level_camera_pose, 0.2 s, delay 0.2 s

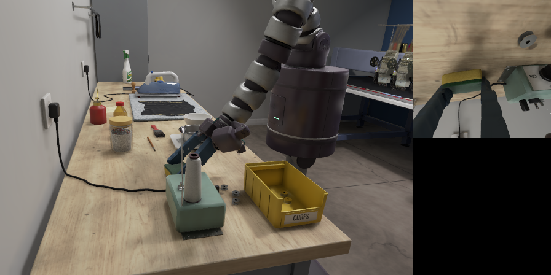R -55 391 812, -62 72 -30, 44 1 -90, 77. Camera 416, 1 32 95, 100 -4 0
R486598453438572470544501410077

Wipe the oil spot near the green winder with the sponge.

R479598449438572469545500411076
